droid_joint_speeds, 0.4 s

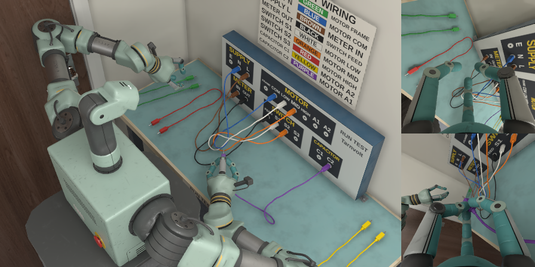R joints 52 39 -103 137 -26 -65 -72, 398 26 142, 68 73 -6, -5 -4 -100, 3, tips 0 -5 140, 11 2 143, -11 2 143. L joints 120 75 -124 133 74 -76 -86, 486 367 200, 65 6 -76, 76 7 65, 30, tips 0 23 147, 20 -11 146, -20 -11 147. Torso joints 395. Base. Camera -261 -752 1411, 40 54 -75, 78 -62 -3

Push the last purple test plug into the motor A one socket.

[-0.06, -0.40, 1.00, 0.08, 1.95, -1.67, 0.05, 0.84, 0.000, 0.000, 0.000, 0.000, 0.000, 0.000, 0.000, 0.000, 0.000, 0.00, 0.00, 0.00, 0.00, 0.00, 0.00, 0.00, 0.79, 0.000, 0.000, 0.000, 0.000, 0.000, 0.000, 0.000, 0.000, 0.000, 0.000, 0.000, 0.000, 0.000]
